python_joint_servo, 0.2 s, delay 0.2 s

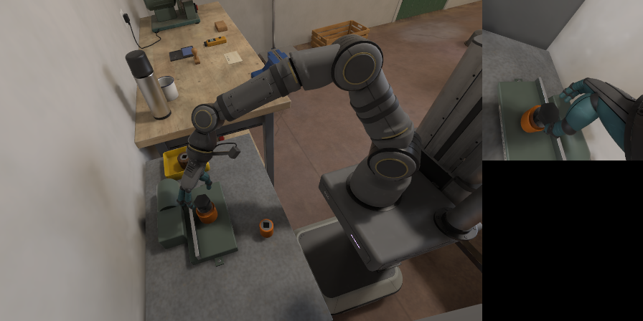R joints 44 28 30 89 23 46 -67, 550 -85 151, 0 0 -100, 82 57 0, 56, tips 12 5 104, 18 73 105, 3 74 105. Torso joints 510. Base. Camera 474 278 672, -9 -64 -76, -96 27 -11
arm.servo_j([0.766, 0.481, 0.523, 1.557, 0.393, 0.797, -1.171])
arm.gripper.move(0.056)
arm.move_thumb(0.012, 0.005, 0.104)
arm.move_index(0.018, 0.073, 0.105)
arm.move_middle(0.003, 0.074, 0.105)
torso.move(0.510)
base.move(0.000, 0.000, 0.000)

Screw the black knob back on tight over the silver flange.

arm.servo_j([0.740, 0.456, 0.491, 1.654, 0.405, 0.649, -1.075])
arm.gripper.move(0.041)
arm.move_thumb(0.012, 0.014, 0.104)
arm.move_index(0.018, 0.065, 0.105)
arm.move_middle(0.003, 0.065, 0.105)
